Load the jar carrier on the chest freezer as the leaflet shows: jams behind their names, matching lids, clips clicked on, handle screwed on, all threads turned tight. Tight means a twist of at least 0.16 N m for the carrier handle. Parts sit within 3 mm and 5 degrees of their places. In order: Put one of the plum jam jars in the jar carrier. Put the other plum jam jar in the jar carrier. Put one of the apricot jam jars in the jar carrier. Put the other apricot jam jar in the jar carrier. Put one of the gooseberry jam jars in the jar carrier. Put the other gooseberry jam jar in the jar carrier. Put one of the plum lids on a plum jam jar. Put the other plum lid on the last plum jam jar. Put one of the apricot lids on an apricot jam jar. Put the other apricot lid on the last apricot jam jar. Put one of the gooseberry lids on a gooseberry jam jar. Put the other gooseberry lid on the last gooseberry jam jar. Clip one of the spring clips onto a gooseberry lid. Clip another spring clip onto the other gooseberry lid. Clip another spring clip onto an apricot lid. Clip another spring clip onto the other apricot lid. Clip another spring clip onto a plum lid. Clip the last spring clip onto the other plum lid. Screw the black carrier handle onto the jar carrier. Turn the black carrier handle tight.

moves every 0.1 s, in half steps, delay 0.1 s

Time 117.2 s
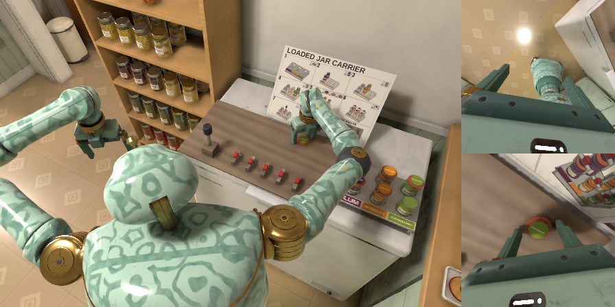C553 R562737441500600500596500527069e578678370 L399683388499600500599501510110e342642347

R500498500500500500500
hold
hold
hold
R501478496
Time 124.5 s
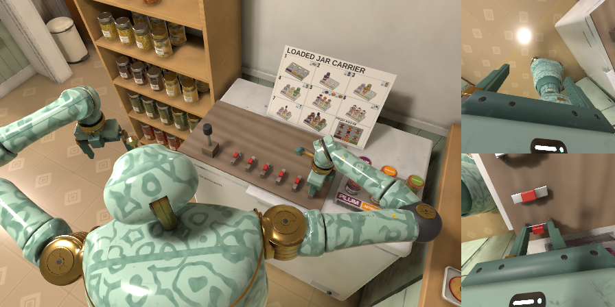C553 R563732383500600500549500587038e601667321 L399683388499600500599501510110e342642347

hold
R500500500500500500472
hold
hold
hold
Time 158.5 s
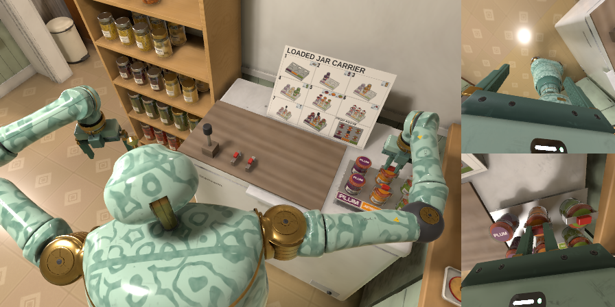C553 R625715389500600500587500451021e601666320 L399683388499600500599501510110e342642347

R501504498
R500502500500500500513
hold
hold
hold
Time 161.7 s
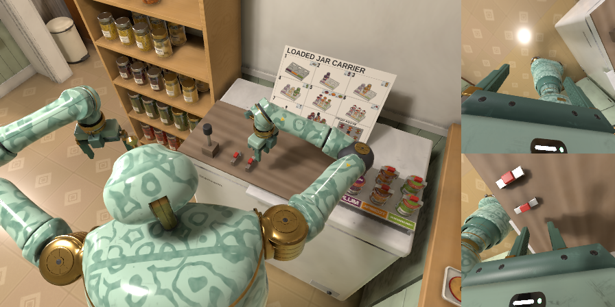C553 R516720411500600499564500576038e578672371 L399683388499600500600501510110e342642347

R460518508502468501500
R479510503502480501500
hold
R500498500500498500500
hold
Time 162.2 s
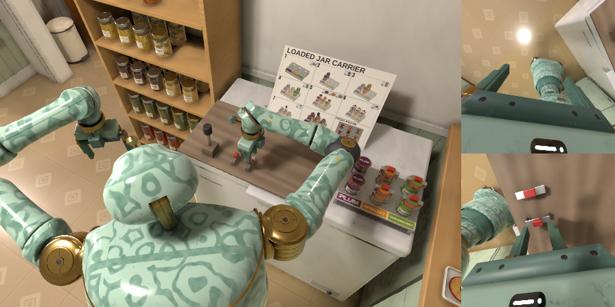C553 R509724413500600500549500587038e572673377 L399683388499600500600501510110e342642347

hold
R498516499
R498532499
R500534500
R501528498
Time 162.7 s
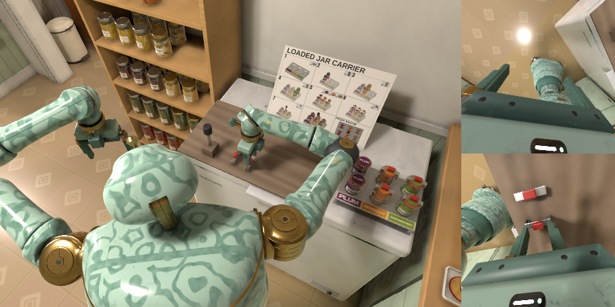C553 R508729413500600500549500587038e571676377 L399683388499600500600501510110e342642347

R500518497
R501508498
hold
hold
R498498499500500500472
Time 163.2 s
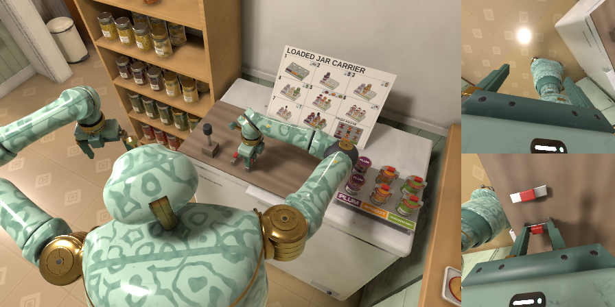C553 R509732413500600500549500587038e571677376 L399683388499600500600501510110e342642347

hold
hold
hold
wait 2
R508482496500516500500
R519466492500532500500
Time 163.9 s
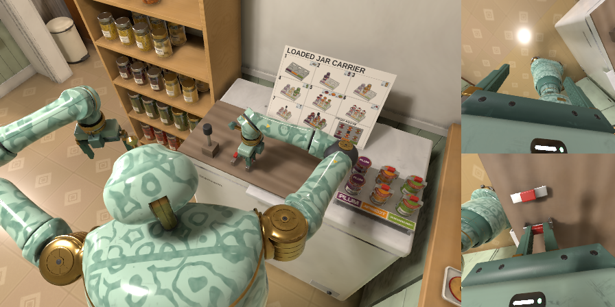C553 R508731413500600500550500587021e572677376 L399683388499600500600501510110e342642347

R542458483500536500500
R566460474500536500500
R579464470500538500500
R585468469500538500500
R585472469498538499500
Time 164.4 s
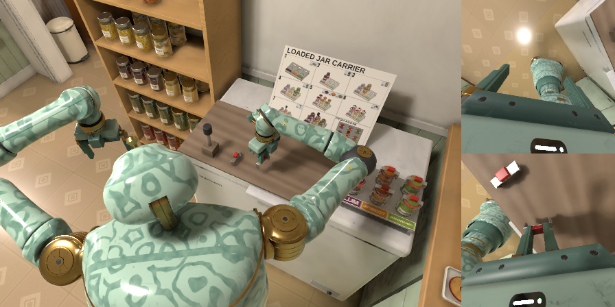C553 R522722408500600501574500567021e582673367 L399683388499600500600501510110e342642347

R585474469498538499500
R585474469498536499500
R584474468498536499500
R584476468500538500500
R586476467500538500500
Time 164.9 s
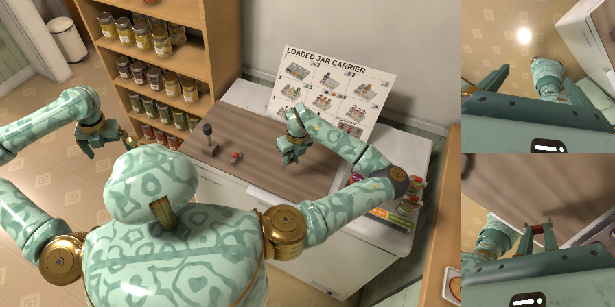C553 R547714399500600500594500534021e596668343 L399683388499600500600501510110e342642347

R586476467498538499500
R587476470498538499500
R585478469498538499500
R585478469498536499500
R586480467501536498500e506500443
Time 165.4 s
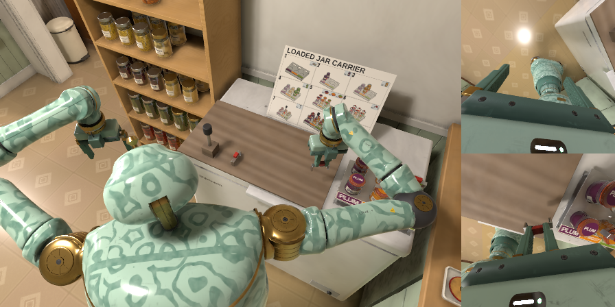C553 R571708391499600500600501498021e600664323 L399683388499600500600501510110e342642347

R586482467501538498500e502500444
R584486471498538499500
R577492473498538499500
R559502479498538499500
R537508486500534497500
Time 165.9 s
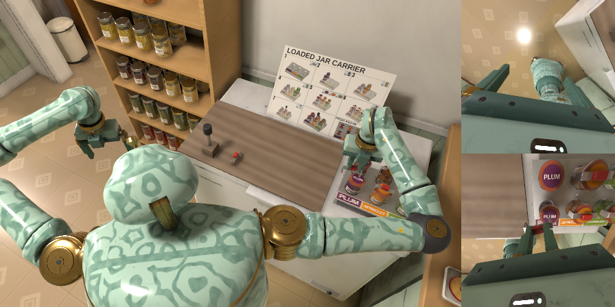C553 R593704383499600500593501463021e600664311 L399683388499600500600501510110e342642347

R518508494501520498500
hold
R500500497500502500500
hold
R500498500
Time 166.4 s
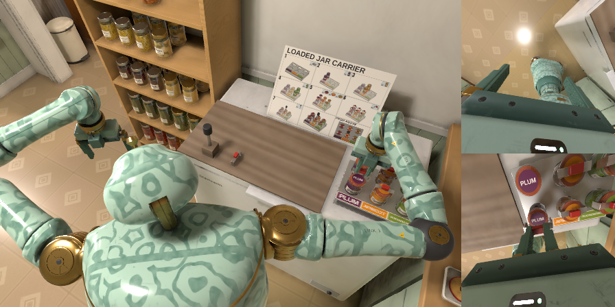C553 R597706381500600500587500451021e600664310 L399683388499600500599501510110e342642347

R500500500
R500510500
R498522499
R498532499
R498536499
